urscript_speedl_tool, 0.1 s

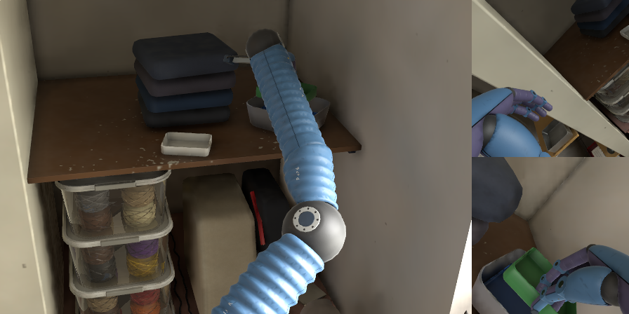R 120 601 1505, 10 95 30, 39 -31 87, 0, tips 15 32 144, 23 47 143, 6 46 142, -10 46 138. L -484 452 1018, 0 100 0, 24 0 -97, 116, tips 15 27 139, 23 -111 142, 6 -111 142, -10 -112 137. Camera 718, 1 47 88, 100 -2 0

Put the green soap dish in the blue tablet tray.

speedl(in_tool([-0.002, 0.008, 0.003, 0.00, 0.00, 0.00]), a=5) # right
rq_move(255) # right
set_thumb([0.000, 0.000, 0.000]) # right
set_index([0.000, 0.000, 0.000]) # right
set_middle([0.000, 0.000, 0.000]) # right
set_ring([0.000, 0.000, 0.000]) # right
speedl(in_tool([0.000, 0.000, 0.000, 0.00, 0.00, 0.00]), a=5) # left
rq_move(0) # left
set_thumb([0.000, 0.000, 0.000]) # left
set_index([0.000, 0.000, 0.000]) # left
set_middle([0.000, 0.000, 0.000]) # left
set_ring([0.000, 0.000, 0.000]) # left
